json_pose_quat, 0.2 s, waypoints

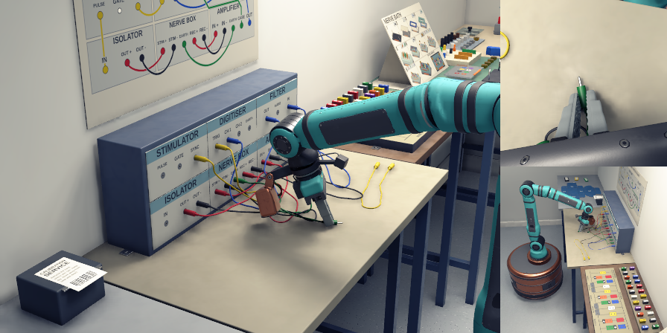R 511 -20 16, -29 -25 -93, -65 76 0, 10. Camera -421 1144 760, 66 -65 -38, -70 -71 -2
{"arm": {"position": [0.511, -0.020, 0.016], "rotation": [0.181, 0.338, -0.921, 0.068], "gripper": 0.010}}

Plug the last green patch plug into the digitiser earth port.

{"arm": {"position": [0.514, -0.019, 0.036], "rotation": [0.180, 0.338, -0.921, 0.068], "gripper": 0.000}}
